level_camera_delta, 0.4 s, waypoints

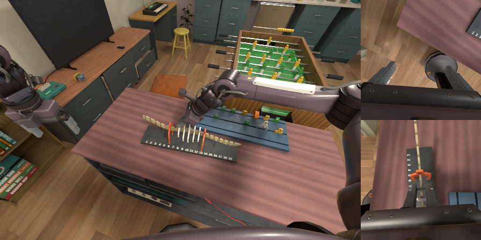R 1 520 420, -53 84 12, 23 0 97, 17. L -410 411 294, 0 100 0, 99 0 11, 110. Base. Head -7 50. Camera 677, 0 77 64, 100 0 0

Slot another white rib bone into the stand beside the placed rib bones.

R501512500499499499483 L500500501 B500500500
